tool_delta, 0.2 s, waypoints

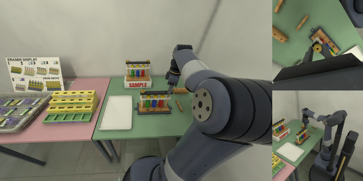R 210 363 428, 0 100 0, -43 0 -90, 34. Base. Camera 539, 0 65 76, 100 0 0

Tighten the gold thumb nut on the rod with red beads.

R500499499500500445500 B500500500
